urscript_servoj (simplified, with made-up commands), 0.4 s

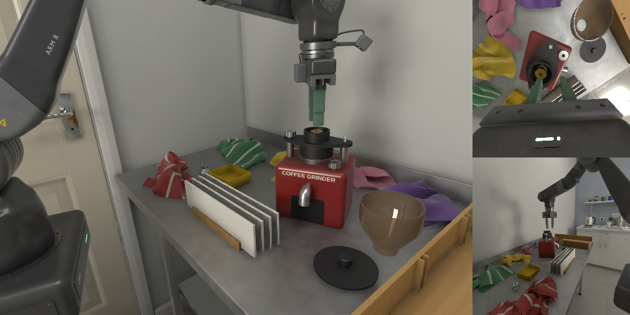R joints -2 46 57 0 77 26, 679 -42 244, 0 0 -100, -40 -92 0, 35. Torso joints 460. Base. Camera 306 -564 396, 31 88 -35, 93 -36 -7
servoj([-0.0393, 0.8023, 0.9863, -0.0052, 1.3505, 0.4488])
rq_move(174)
set_torso([0.460])
set_base([0.000, 0.000, 0.0000])

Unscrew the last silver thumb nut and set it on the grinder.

servoj([-0.0833, 0.7774, 1.0380, -0.0039, 1.3218, 1.3495])
set_base([0.000, 0.000, 0.0001])
